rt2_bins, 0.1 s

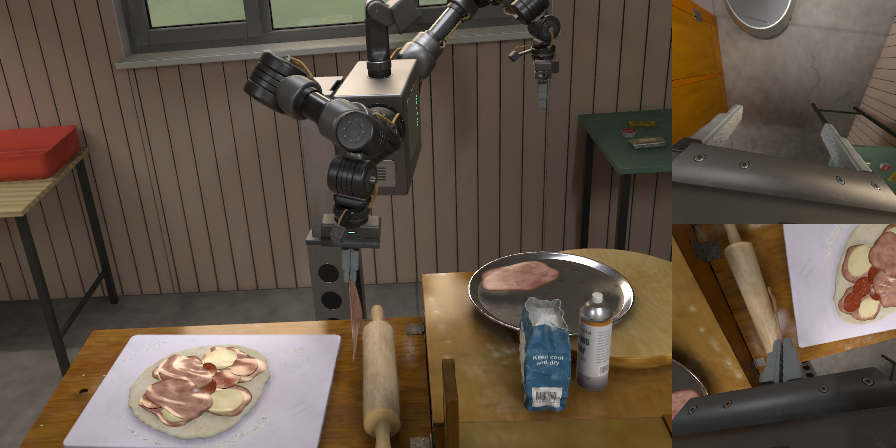R 83 -690 261, -10 1 -99, -99 -13 10, 2. L 478 296 308, 0 0 -100, 0 100 0, 110. Base. Camera 378 -1934 978, -22 88 -43, 98 20 -9

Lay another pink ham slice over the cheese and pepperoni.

0 103 129 119 130 131 120 255 128 128 128 128 128 128 0 128 128 128
